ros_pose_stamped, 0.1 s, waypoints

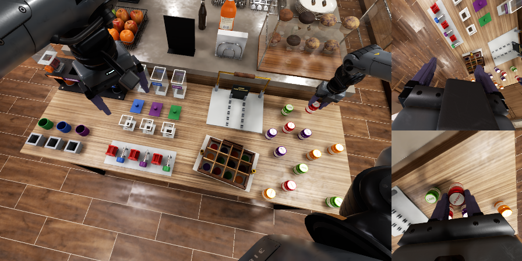R 229 -770 878, 0 -1 -100, -89 -46 0, 38. L 508 -50 1244, 0 0 -100, 0 -100 0, 94. Base. Camera 207 -36 1605, 32 -24 -91, -60 -80 0
right_pose: {position: {x: 0.2287, y: -0.7701, z: 0.8782}, orientation: {x: 0.855, y: -0.519, z: 0.002, w: 0.003}}
right_gripper: {position: 0.0379}
left_pose: {position: {x: 0.5078, y: -0.0499, z: 1.2438}, orientation: {x: 1.000, y: 0.000, z: 0.000, w: 0.001}}
left_gripper: {position: 0.0940}
base: {forward: 0.0000, left: 0.0000, turn_left: 0.000}

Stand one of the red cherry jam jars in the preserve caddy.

right_pose: {position: {x: 0.2492, y: -0.7012, z: 0.8902}, orientation: {x: 0.846, y: -0.533, z: 0.002, w: -0.002}}
right_gripper: {position: 0.0280}
left_pose: {position: {x: 0.5081, y: -0.0494, z: 1.2437}, orientation: {x: 1.000, y: 0.000, z: 0.000, w: 0.000}}
base: {forward: 0.0000, left: 0.0001, turn_left: 0.000}
